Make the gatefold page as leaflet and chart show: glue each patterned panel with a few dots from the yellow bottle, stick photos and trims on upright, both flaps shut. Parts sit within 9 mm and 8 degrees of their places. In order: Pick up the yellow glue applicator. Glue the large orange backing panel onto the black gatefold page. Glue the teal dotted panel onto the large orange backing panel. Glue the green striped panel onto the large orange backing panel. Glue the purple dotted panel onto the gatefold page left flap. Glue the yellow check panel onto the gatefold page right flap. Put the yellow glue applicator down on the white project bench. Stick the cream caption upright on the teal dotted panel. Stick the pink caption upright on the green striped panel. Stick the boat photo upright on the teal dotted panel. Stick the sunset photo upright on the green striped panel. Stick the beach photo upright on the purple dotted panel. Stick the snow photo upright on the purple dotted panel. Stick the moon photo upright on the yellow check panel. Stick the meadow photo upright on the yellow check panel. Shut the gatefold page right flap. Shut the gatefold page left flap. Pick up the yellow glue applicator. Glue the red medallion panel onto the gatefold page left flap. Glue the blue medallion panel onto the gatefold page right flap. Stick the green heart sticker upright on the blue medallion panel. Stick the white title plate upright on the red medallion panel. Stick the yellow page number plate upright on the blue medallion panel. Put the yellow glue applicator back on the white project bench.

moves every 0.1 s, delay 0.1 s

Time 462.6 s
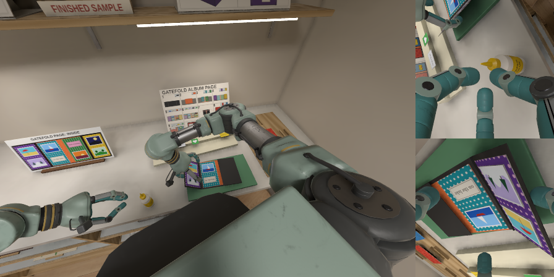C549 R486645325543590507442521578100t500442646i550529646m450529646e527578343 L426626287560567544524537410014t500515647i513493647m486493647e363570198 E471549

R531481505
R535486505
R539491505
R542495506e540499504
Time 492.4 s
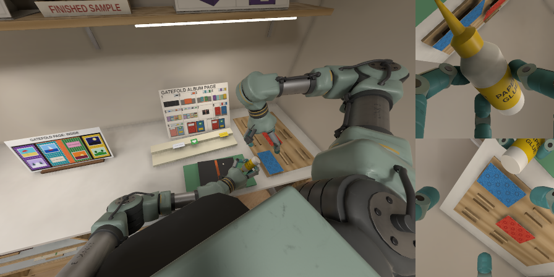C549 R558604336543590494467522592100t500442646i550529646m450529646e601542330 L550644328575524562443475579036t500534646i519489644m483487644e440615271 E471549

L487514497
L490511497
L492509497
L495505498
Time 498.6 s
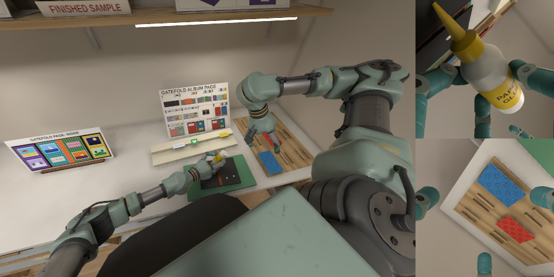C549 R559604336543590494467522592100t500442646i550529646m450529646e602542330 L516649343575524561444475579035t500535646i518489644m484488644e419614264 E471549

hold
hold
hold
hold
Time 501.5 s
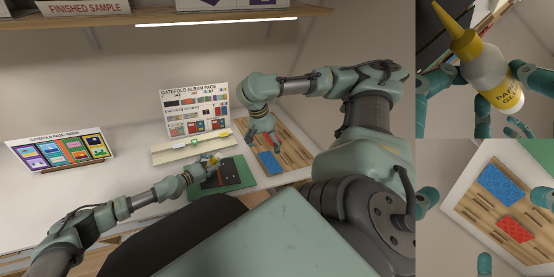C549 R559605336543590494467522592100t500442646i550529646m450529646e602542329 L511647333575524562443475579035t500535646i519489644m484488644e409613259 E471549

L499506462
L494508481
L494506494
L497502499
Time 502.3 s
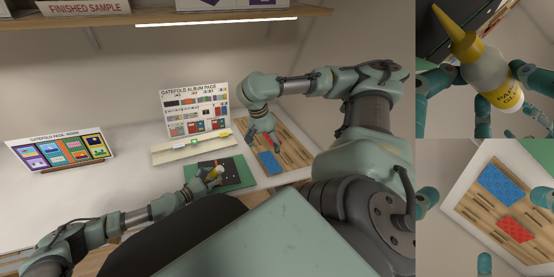C549 R559604336543590494467522592100t500442646i550529646m450529646e602542330 L510649321575524562443475579035t500535646i518489644m484488644e406616254 E471549

hold
L500497499
L503486499
L506473499
L506463500t500469486i494517494m505521492
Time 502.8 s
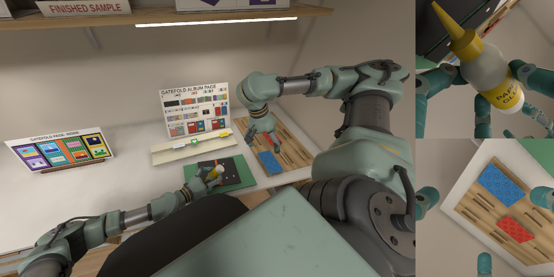C549 R559604336543590494467522592100t500442646i550529646m450529646e602542330 L511646321575524562443475578035t500534646i519489644m484488644e406613256 E471549

L503464499
L500475498
hold
hold
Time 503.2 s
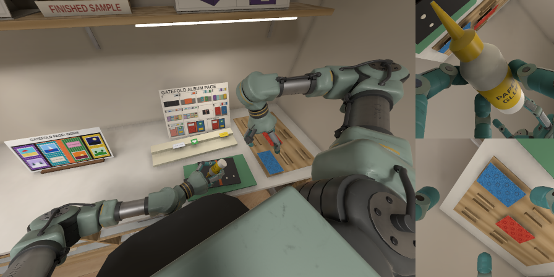C549 R559604336543590494467522592100t500442646i550529646m450529646e602542329 L512636321575524562443475579035t500534646i518489644m484488644e403606262 E471549

hold
hold
L501509501
L502520503
L502527504
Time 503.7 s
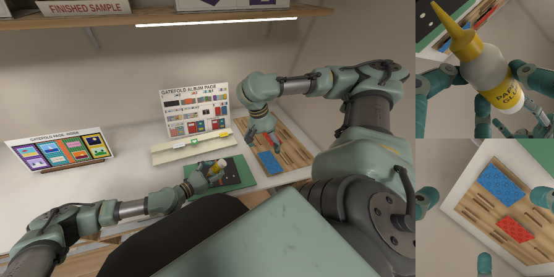C549 R559604336543590494467522592100t500442646i550529646m450529646e602542329 L512638322575524562443475579035t500534646i518489644m484488644e405608261 E471549

L502526503
L501516502
L501507500
hold
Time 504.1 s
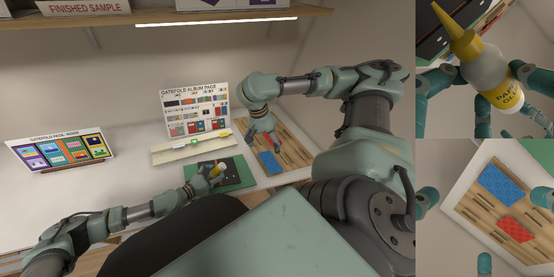C549 R559604336543590494467522592100t500442646i550529646m450529646e602542329 L513647324575524562443475579035t500534646i518489644m484488644e408614257 E471549

L500499498
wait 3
L498501497t500470487m505520493
L497504496
L497505496
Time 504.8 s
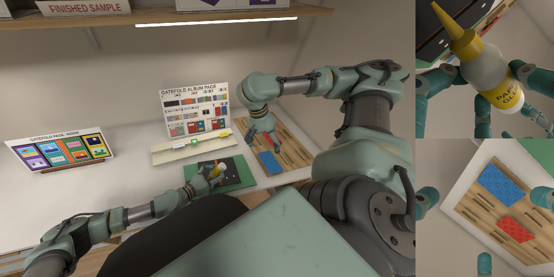C549 R559604336543590494467522592100t500442646i550529646m450529646e602542329 L513648323575524562443475579035t500534646i518489644m484488644e408615256 E471549

L498503497
L498501498
hold
hold
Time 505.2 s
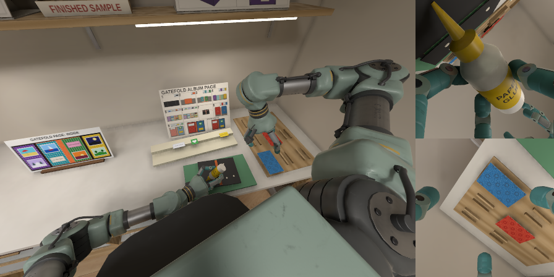C549 R559604336543590494467522592100t500442646i550529646m450529646e602542330 L512649323575524562443475579035t500534646i518489644m484488644e408616255 E471549

hold
hold
L500494498501500497500
L499491498502500493500
L499490498502500491500
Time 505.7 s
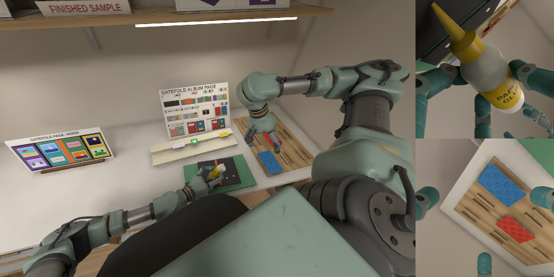C549 R559604336543590494467522592100t500442646i550529646m450529646e602542329 L512648322575522562443476578035t500534646i518489644m484488644e408618252 E471549

L496493498502500491500
L496498498502500494500
L496503498
L497504498
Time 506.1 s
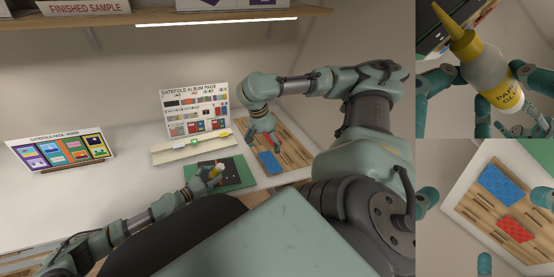C549 R559604336543590494467522592100t500442646i550529646m450529646e602542330 L511647322577514562441480578035t500534646i518489644m484488644e411624244 E471549

L498503499
L498501499
hold
hold
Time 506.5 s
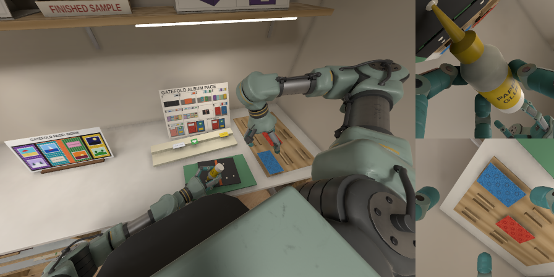C549 R559604336543590494467522592100t500442646i550529646m450529646e602542330 L511648322577513562441479578035t500534646i518489644m483488644e411625243 E471549

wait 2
L502495499i496517494m505520493
L504491502
L502489513
L498491525
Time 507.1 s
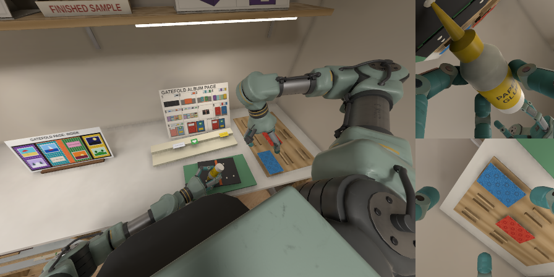C549 R559604336543590494467522592100t500442646i550529646m450529646e602542330 L511646323577513562441479578035t500534646i518489644m484488644e411624246 E471549

L495495536
L494497539
L494500537
L494502529
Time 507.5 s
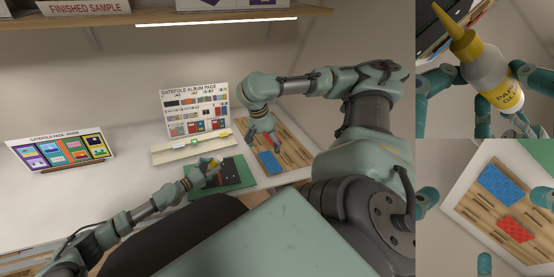C549 R559604336543590494467522592100t500442646i550529646m450529646e602542329 L510645338577513562441480578035t500534646i518489644m484488644e416622252 E471549

L495504517
L495505505500499500500
L496505499
L496504497
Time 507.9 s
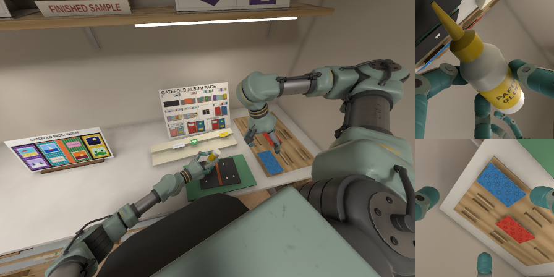C549 R559604336543590494467522592100t500442646i550529646m450529646e602542329 L508648342577513562440480578035t500534646i518489644m484488644e419623252 E471549

hold
hold
hold
hold
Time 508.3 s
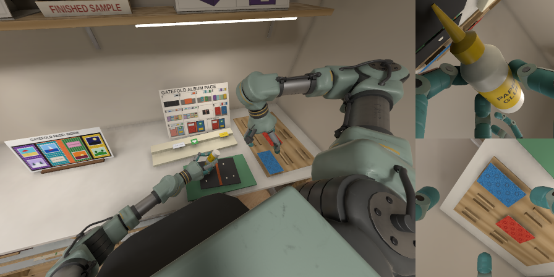C549 R559604336543590494467522592100t500442646i550529646m450529646e602542330 L508648342577513563440479578035t500534646i518489644m483488644e419623252 E471549

hold
hold
L501496499
L505492500
L511489501
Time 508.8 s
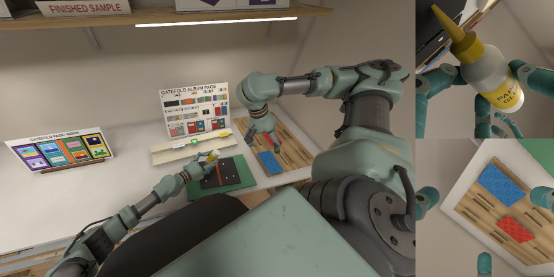C549 R559604336543590494467522592100t500442646i550529646m450529646e602542330 L508647342577514563440479578035t500534646i518489644m484488644e418623253 E471549

L516489502500501499500
L516493502497504499500
L513496502494508499500
L510499502492511499500
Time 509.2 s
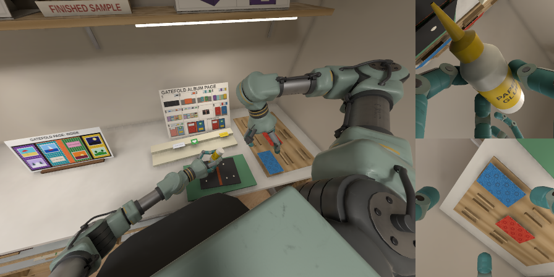C549 R559604336543590494467522592100t500442646i550529646m450529646e602542329 L514645344580515559444483581035t500534646i518489644m484488644e420619259 E471549

L508502502492511498500
L504504500494508499500
L499505498
L497504497
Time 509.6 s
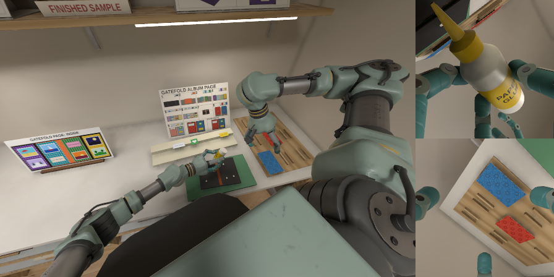C549 R559604336543590494467522592100t500442646i550529646m450529646e602542329 L516647344586518549452490587035t500534646i518489644m484488644e422616263 E471549

L496503497
hold
hold
hold
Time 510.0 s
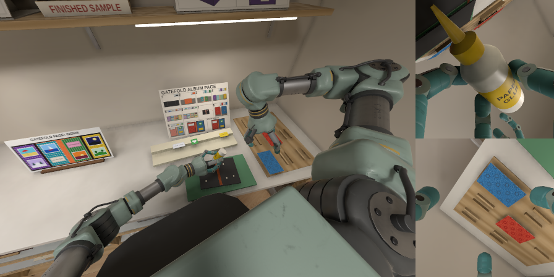C549 R559604336543590494467522592100t500442646i550529646m450529646e602542330 L515648344586518548453490587035t500534646i518489644m483488644e421617263 E471549

hold
hold
hold
L502495499
L505491498
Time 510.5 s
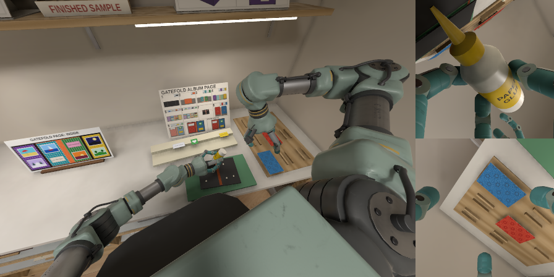C549 R559604336543590494467522592100t500442646i550529646m450529646e602542330 L515648344585518549452490587035t500534646i518489644m483488644e421616263 E471549

L507489487
L507490474
L507495462
L507497458
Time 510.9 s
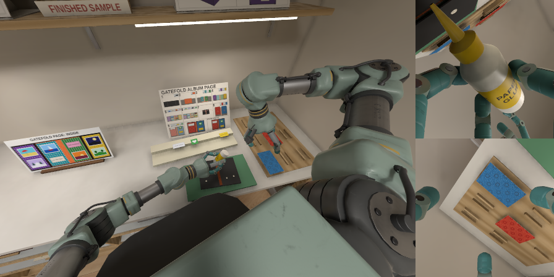C549 R559604336543590494467522592100t500442646i550529646m450529646e602542329 L518645336585518549452490587035t500534646i518489644m483488644e417615262 E471549

L507500461
L505502468
L501505480
L498506489
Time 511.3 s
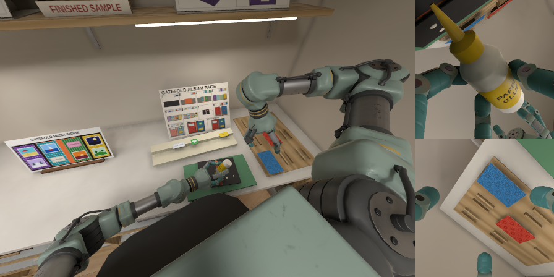C549 R559604336543590494467522592100t500442646i550529646m450529646e602542330 L520646325585518549452490587035t500534646i518489644m483488644e414617257 E471549

L496505496
L496504498
hold
hold
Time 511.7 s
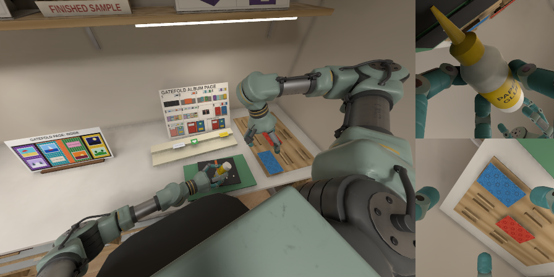C549 R559604336543590494467522592100t500442646i550529646m450529646e602542330 L519648324586518549453490587035t500534646i518489644m483488644e414619255 E471549

hold
hold
hold
L502495499
L503491501
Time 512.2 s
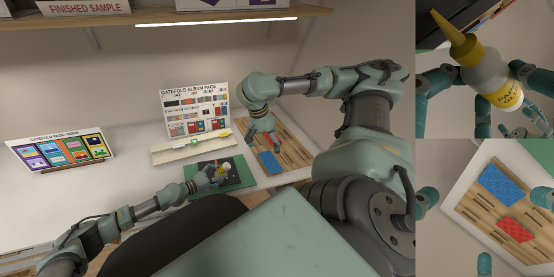C549 R559604336543590494467522592100t500442646i550529646m450529646e602542330 L519648324585518549453490587035t500534646i518489644m483488644e413619255 E471549

L499488509
L491490519
L483494527
L479498529
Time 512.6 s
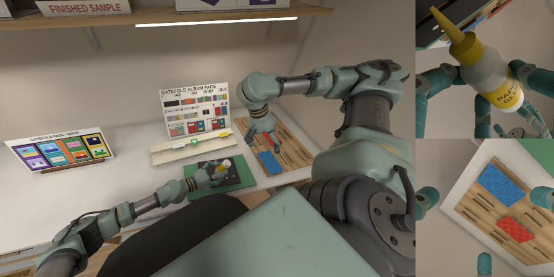C549 R559604336543590494467522592100t500442646i550529646m450529646e602542329 L516646330586518549452490587035t500534646i518489644m483488644e413616259 E471549

L481500526
L484502520
L489504511
L492506503
